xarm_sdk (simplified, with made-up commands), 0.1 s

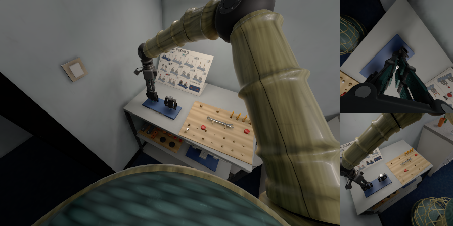R 741 305 155, -1 -1 -100, 97 24 -1, 8. Camera 125 20 683, 62 16 -76, 25 -97 0
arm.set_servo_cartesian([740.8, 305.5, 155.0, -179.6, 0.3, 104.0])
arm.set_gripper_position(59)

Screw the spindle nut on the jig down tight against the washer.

arm.set_servo_cartesian([740.4, 304.2, 154.8, -179.6, 0.3, 104.0])
arm.set_gripper_position(151)
